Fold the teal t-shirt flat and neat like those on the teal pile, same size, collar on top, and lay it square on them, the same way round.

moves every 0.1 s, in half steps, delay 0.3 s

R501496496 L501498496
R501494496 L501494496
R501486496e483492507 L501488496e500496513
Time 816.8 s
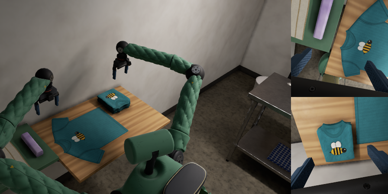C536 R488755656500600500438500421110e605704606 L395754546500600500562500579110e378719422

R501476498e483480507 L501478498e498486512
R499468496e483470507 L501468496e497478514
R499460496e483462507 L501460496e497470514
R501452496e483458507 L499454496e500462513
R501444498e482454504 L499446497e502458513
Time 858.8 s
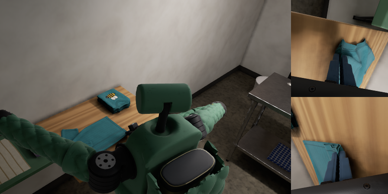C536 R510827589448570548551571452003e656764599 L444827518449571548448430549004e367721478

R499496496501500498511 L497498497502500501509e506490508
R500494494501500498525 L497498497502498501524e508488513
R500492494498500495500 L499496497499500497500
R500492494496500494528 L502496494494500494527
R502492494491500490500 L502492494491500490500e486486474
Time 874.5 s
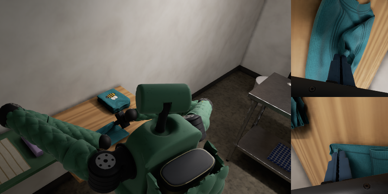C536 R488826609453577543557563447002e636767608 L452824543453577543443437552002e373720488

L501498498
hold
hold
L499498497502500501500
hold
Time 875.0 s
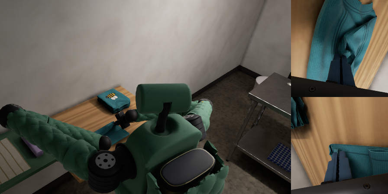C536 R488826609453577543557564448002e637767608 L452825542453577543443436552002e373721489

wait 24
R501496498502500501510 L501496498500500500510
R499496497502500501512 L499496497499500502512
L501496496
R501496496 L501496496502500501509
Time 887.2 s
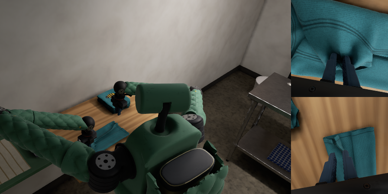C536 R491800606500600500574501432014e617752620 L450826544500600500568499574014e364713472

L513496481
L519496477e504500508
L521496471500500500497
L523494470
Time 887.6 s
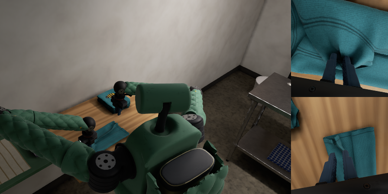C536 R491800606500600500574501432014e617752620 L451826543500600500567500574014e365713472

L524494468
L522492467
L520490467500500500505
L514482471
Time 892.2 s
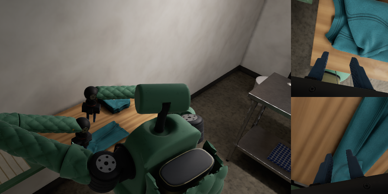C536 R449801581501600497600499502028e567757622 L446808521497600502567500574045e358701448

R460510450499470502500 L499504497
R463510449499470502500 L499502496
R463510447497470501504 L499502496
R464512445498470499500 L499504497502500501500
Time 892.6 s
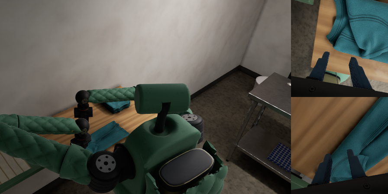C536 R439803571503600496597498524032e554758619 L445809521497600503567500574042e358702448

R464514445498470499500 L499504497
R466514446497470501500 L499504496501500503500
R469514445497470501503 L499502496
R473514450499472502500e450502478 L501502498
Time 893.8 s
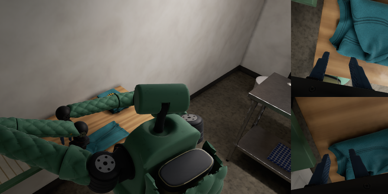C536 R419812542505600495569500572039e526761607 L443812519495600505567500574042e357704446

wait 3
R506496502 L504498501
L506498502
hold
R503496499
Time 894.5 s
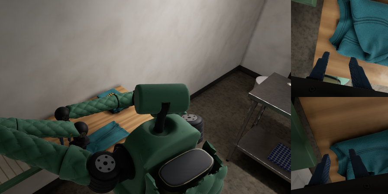C536 R419813541506600496568499573039e525761606 L443812519495600505567500574042e357704446

hold
R503496499500500500497 L503498499499500502494
R505498498499500502500
R508502494499498502500 L500502500
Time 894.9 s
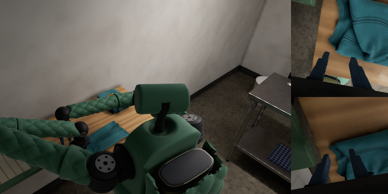C536 R419812541506600495568499573039e525761607 L443812519495600505567500574042e357704446

R511508493 L499508502
R511512493 L499512504e500504506
R511516493 L499514504
R511518493 L501516504
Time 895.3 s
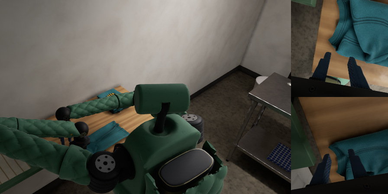C536 R420813540505600495567500574036e526761607 L443813519494600504567500574036e357704447

R511518493 L501518503
R511518493 L501518503
R508520494 L501518503
R506522496 L502518501
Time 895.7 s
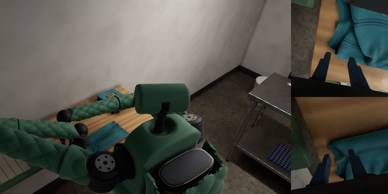C536 R422817539505600495567500574036e527763606 L442817520494600504567500574036e357705448

R505522498 L503518499
R505522498 L505520498
R502520501 L506518496
R499516504 L508516494
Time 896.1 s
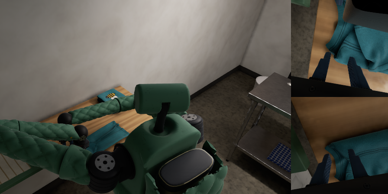C536 R423822538505600495567500574036e528766606 L442821521494600505567500574036e357708449

R493514508 L509516493
R490512511 L512514491
R487510512 L512514491
R490506511 L511512493
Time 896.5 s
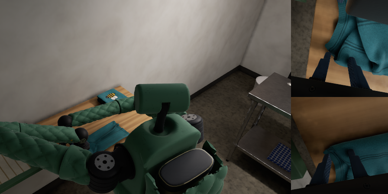C536 R423826538505600495567500574036e528768605 L442825520494600504567500574036e357712450

R493502508 L508508494
R496500505 L506504496e502498507
R499498502 Le501496504
R502498501
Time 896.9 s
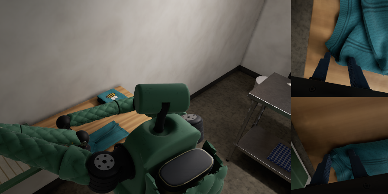C536 R420829541505600495567500574036e527769604 L444829519494600504567500574036e358715451

hold
hold
hold
hold
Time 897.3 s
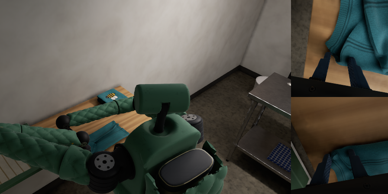C536 R419829542505600495567500574036e527769604 L444829518494600505567500574036e358714452

R502500501 L502500501
R503502499 L502502501
R503504499 L503504499
R503504499 L503504499
R503504499 L503504499
hold
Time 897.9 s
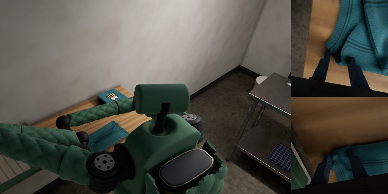C536 R419830542505600495567500574036e527769604 L444830518494600505567500574036e358715452

R503504499500500500497
R503504499500500500504 L503504499498502499494
hold
R504504501 L504502501
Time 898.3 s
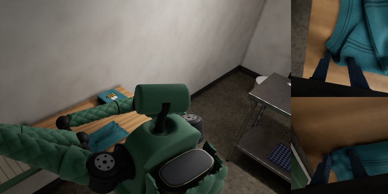C536 R419830542505600495567500574036e527769604 L444830518494600505567500574036e358715452

hold
R503502499499500502494 L503504499499498502495
R504502499
L503502499
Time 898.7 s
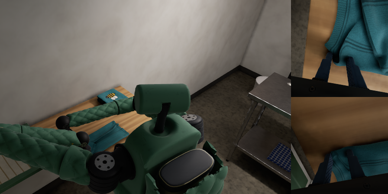C536 R419830542506600496567499574030e527769604 L445830519495600505568500573030e358715452

hold
R502504501500500500495 L503504499498500499495
R504504501
R504502499497500501495 L503502499499500502495
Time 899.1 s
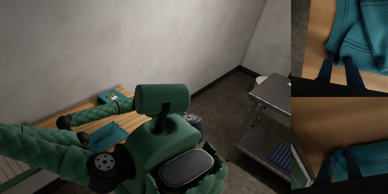C536 R419830542505600496567500574024e527769604 L445830519495600505568500574025e358715452

R504502501
R504504501500500500495 L504504501497500501494
hold
R504504499500502500496 L504504499500500500497
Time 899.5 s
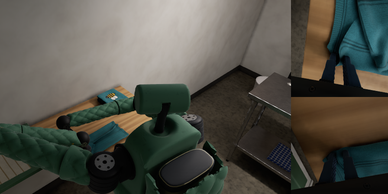C536 R419830542505600495567500574016e528769604 L445830519494600505568500574016e358715453

R506504502
R506504502499500502495 L504502499
L504502501
L504504501
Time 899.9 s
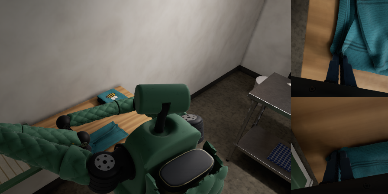C536 R420830542505600495568500574006e528769604 L445830519494600505568500574006e358715453

hold
R504502501
L504502499
R504504499
L504504499
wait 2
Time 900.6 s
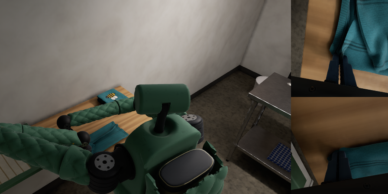C536 R420830543505600495567501574002e528769605 L445830519494600505568500574005e358715454

hold
hold
hold
hold
L503502499
hold
hold
L504504499
hold
hold
hold
L503502499
hold
L503504499
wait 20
L503502499
hold
L503504499
hold
hold
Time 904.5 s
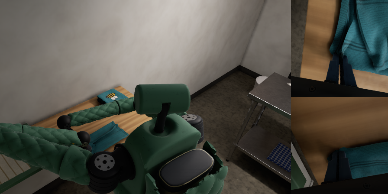C536 R420830543505600495567501574002e528769605 L445830519494600505568500574005e358716454

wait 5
R506498502501502498500 L506496502498500499500
R509492505 L508490503
R510484508 L509482505
R510474508 L509474505
R510470508 L511472506
R510472508 L513474507
R510474508 L512474508
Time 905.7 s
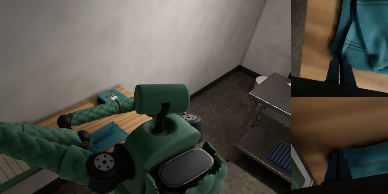C536 R421829544505600495568500573002e529769605 L446828520495600504568500574005e358715454

R512474508 L514474509
R513474511 L515476512
R514476513 L515476512e507488517
R514478513 L515478512e505484517
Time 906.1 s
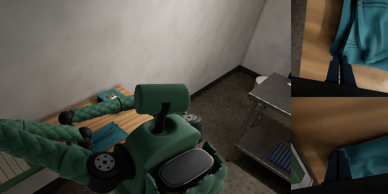C536 R422823545505600495568500573002e531766607 L448823522495600504568500574005e359712456

R514478513 L517478512
R512482508 L514484509
R508486507 L511488506
R505492504
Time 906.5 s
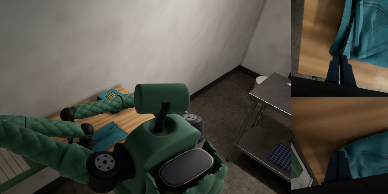C536 R425819548505600495568500573002e533763609 L450818524495600504568500574005e360708459

L504496499
hold
hold
hold
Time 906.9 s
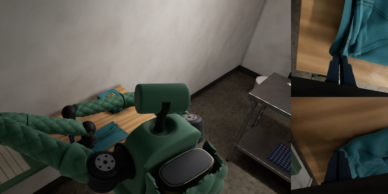C536 R426816550505600495568500573002e535762610 L452816526495600504568500574005e361707461

R506492502 L508492503
R509484505 L511484506
R513476511499500502500 L515476512
R517472517 L520472515
R524468523497500501500 L527468520497500501500
R527464526497500503500 L529464525497500503500
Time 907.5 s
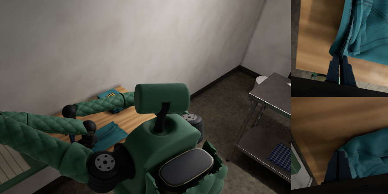C536 R427815550505600495568500573002e536762611 L453815527495600504568500574005e361706462

R529462527497500503500 L531462526497500503500
R528460529497500503500 L531460528497500503500e523472544
R530460530497500503500 L531462528497500503500
R530462530497500503500 L532462528496500505500
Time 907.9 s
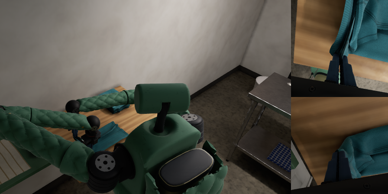C536 R431809555504600494568502573002e541759614 L457809531494600503568502574005e364703468

R530460530496500505500 L532462528494500504500
R532460530494500504500 L532460528494500504500
R532462530494500506500 L534462531494500504500
R532464530494500506500 L534464531494500506500
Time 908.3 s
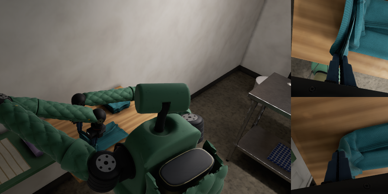C536 R436801561502600492568505573002e549756618 L463801537491600501568505574005e369697478

R534472531494500506500 L534472531494500506500
R534476535494500506500 L535476533494500506500e540486554
R536484536491500507500 L537484534493500508500e547488561
R536486536491500507500 L538488537493500508500
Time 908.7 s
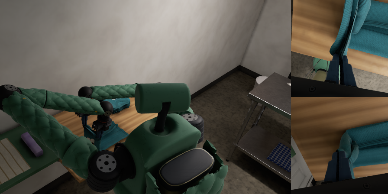C536 R442794568498599487567511573002e560753621 L469794543488599496567511573005e375692488

R534494535490500509500 L537494534490500509500
R533502533490500509500 L533502533490500509500
R530510530490500509500e556512498 L530508530490500509500
R524512523492500510500 L524512521491500507500
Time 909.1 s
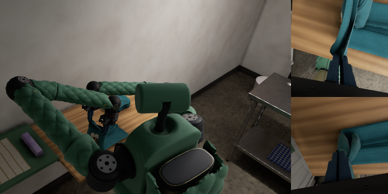C536 R450790576493598481567519572002e573753623 L477790551482598491566519572005e385688501

R516510516493500508500 L516512514494500506500
R510508508 L510508508496500505500
hold
L501498498
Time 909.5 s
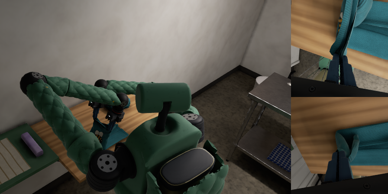C536 R456792583486596475565528571002e585755623 L483792558476596483565528571005e395689512

R499496497
hold
R501498498499500502500 L501498498
hold
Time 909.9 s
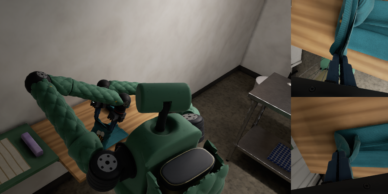C536 R457794584485595473564531570002e588756623 L484794559474595482564531570005e398689515

L499498497
R499496497 L498498495
hold
hold
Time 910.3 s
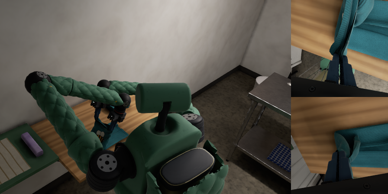C536 R458794584484595473564531570002e589756623 L485794560474595482564531570005e398690515

hold
hold
R500500500 L502500501499500502500
R503504503497500501500 L505504504497500503500
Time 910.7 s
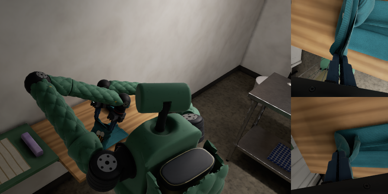C536 R457794584484595473564531570002e589756623 L484794559474595482564531570005e397690515

R509512510494500504500 L514510509494500506500
R518518515491500507500 L520518515491500507500
R522524521490500511500 L522524521490500509500
R524526523489502513500 L524526521490500511500
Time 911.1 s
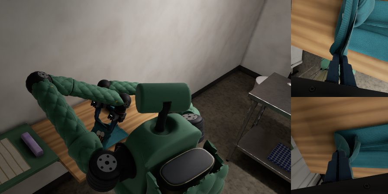C536 R458794585484595472564532570002e589756623 L485794560473594481564532570005e399690516

R522526521488502511500 L524526521490500511500e552522544
R522528521488500511500 L522528521490500511500
R521528520490500511500 L521530520490500511500
R520530522490500511500 L521530520488500511500
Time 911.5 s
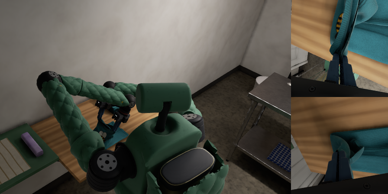C536 R463800590476590464562542567002e599760621 L490800565466590473561543567005e408694525

R521532520490500511500 L521532520488500509500
R522532521488500511500e535518485 L521532520490500511500
R521530520490500511500 L521532520490500511500
R521532520490500511500 L522532521490500511500
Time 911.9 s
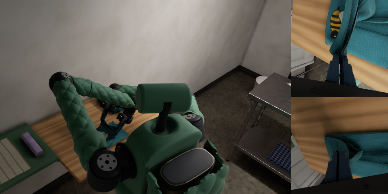C536 R467807595470585457558552563002e608765618 L494807570459584465557553562005e419698534

R521534518490500511500 L521532520490500509500
R519532519490500509500 L519532517491500507500
R517528519491500507500 L517528517493500508500
R516524516493500508500 L516526514494500506500
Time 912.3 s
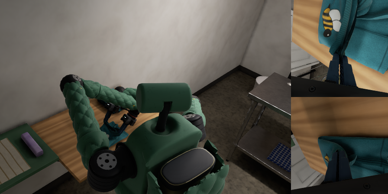C536 R472814600464578450553562558002e616768615 L499815575453578459553563558005e430705541

R513518511494502506500 L513518511494502504500
R509510505 L509510505497500503500
R504502501 L504504501499500502500
hold
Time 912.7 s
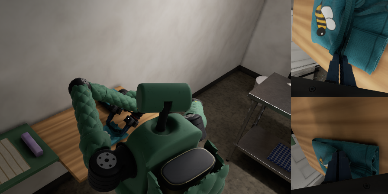C536 R475821604459573445549568554002e621772612 L502821579449573454549568554005e440712545

hold
hold
hold
hold
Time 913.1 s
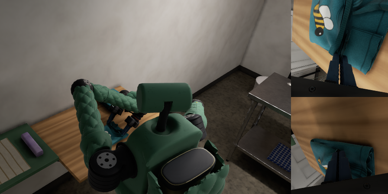C536 R476822605458572445549569553002e623773611 L503822580448572453549570553005e442714546

R497498497
R496498494
hold
R499496497
hold
R501496498500498500510 L501496496500500500505
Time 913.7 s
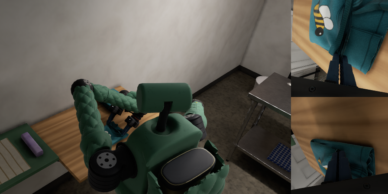C536 R476822605458572445549569553002e622773611 L503822580448572454549570553005e442714546

R502498501499498502507 L501500496503500499500
R503502503499500502513 L503502499503500497511
R505502504 L504502501506500496500
R506500502500500500508 L505500504506500494500
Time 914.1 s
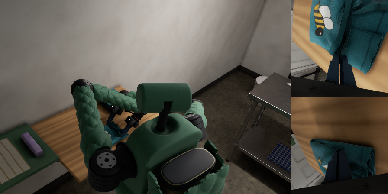C536 R476822605459572444549569553002e622773611 L503822580448572454549570553005e442714546

R509498505 L508498507509500493500
R513498511 L511496510510500491500
R518496515503500499500e503492503 L514496513512500489500
R519494517505500498500 L517494517513500488503
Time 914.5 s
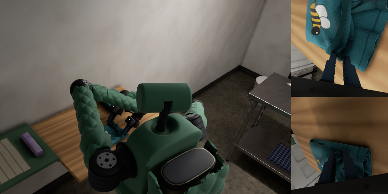C536 R477823606458571444548570553016e623773611 L504823581451575456551566555016e441714546

R521488520506500494500 L521490518516500484500
R522484522510500491500 L521484518519500483500
R521478520513500488500 L517480517519500481500e478490490
R519474517518500485504 L516474516522500480500
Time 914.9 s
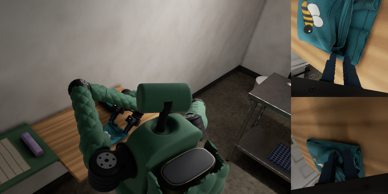C536 R480823609459573445549569554016e625771611 L507823584456581462555558560016e439714545

R514466513522500480500 L513468511522500480500
R511462510522500478509e478460520 L508460507522500480506
R508454507525500477500e471460522 L506456502520500479500
R505450504525500477505 L501452498520500479505
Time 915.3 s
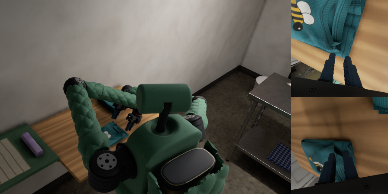C536 R484819614465580452554559560016e627766613 L511819588467591474562541567019e434710543

R499450496525500477500 L496452494519500481500
R496450494525500477505 L493450491519500483505
R493452489523498476500 L490452486515500486500
R492456487521500478505 L489456483512500489505
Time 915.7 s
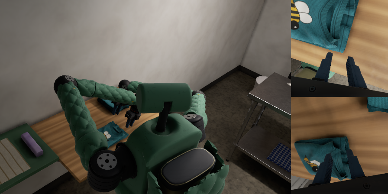C536 R486809616480593469563536569030e623758617 L512810589482598490567519572030e423705537

R490460486519500481500 L488462485509500493500
R489466488519500483504 L490466486506500494504
R493476489515500486500 L494474492505500493500
R493480489512500489500 L498482493504500495500
